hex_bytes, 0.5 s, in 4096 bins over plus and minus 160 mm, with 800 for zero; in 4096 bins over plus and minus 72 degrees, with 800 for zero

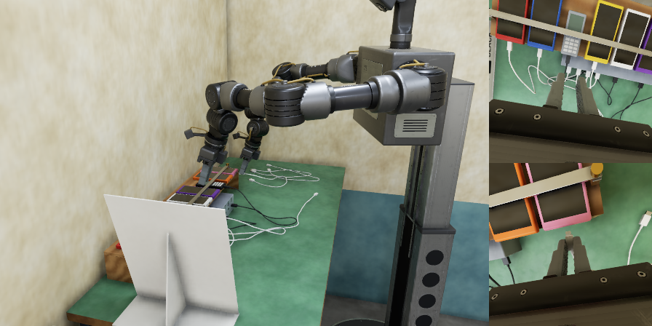R -10 618 1678, -31 95 9, 28 0 96, 11. L -130 470 1201, -30 95 8, 28 1 96, 20. Base. Camera 732, 0 33 94, 100 0 0

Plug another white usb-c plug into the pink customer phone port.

8A680383E800800800FFF800800800800800800D1B800800800
